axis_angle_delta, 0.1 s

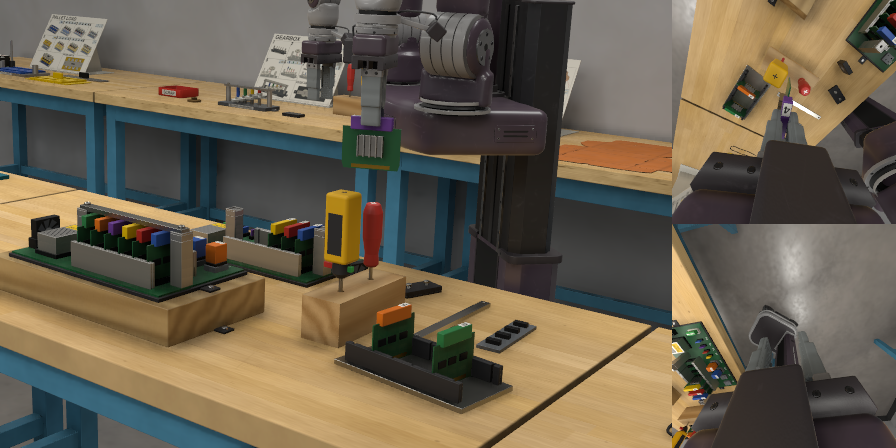R 156 -477 1129, 0 0 -100, -75 -66 0, 40. L 244 364 1199, 1 2 -100, -46 -89 -2, 11. Base. Camera 624 1849 1415, -21 -95 -24, -98 21 4

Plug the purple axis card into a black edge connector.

right position: 0.0 0.0 0.0; rotation: -0.63 -0.78 0.00 0.1
left position: 1.1 -4.7 -0.4; rotation: -0.05 0.02 -1.00 14.0; gripper: 0.0
base: 0.0 0.0 0.0
